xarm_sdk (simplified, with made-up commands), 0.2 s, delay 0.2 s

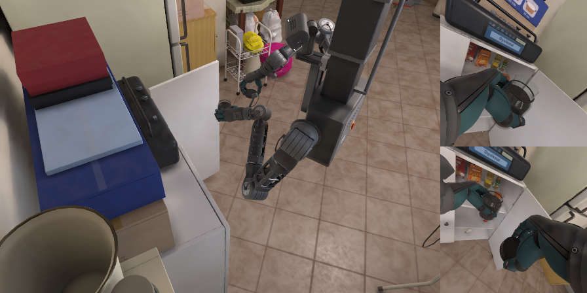R 428 -70 1137, 0 1 -100, 91 42 0, 53, tips 15 13 124, 21 81 125, 4 82 125, -12 73 122. L 490 87 1105, 79 -42 -44, -47 -88 -1, 62, tips 15 -7 124, 21 -84 125, 4 -85 125, -13 -86 122. Base. Camera -214 1115 2156, 40 -56 -73, -82 -57 0
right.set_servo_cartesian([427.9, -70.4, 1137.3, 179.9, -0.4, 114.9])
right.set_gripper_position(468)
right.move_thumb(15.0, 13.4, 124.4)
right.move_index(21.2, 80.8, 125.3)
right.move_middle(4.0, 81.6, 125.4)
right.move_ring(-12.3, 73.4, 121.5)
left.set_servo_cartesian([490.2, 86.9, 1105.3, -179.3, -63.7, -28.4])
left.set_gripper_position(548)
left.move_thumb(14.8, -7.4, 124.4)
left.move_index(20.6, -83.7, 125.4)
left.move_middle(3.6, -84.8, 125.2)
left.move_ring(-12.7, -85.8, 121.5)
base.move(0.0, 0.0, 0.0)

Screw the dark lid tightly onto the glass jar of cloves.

right.set_servo_cartesian([473.1, 15.7, 1153.4, 179.7, -0.4, 114.9])
right.set_gripper_position(337)
right.move_thumb(18.0, 55.4, 111.5)
right.move_index(20.2, 54.7, 119.5)
right.move_middle(5.2, 64.8, 121.5)
right.move_ring(-12.2, 69.9, 120.9)
left.set_servo_cartesian([497.5, 66.0, 1029.1, -179.8, -62.6, -29.6])
left.set_gripper_position(415)
left.move_thumb(17.2, -50.5, 114.5)
left.move_index(20.0, -58.6, 121.4)
left.move_middle(3.8, -69.9, 122.1)
left.move_ring(-11.9, -79.0, 120.8)
base.move(0.1, 0.1, 0.0)
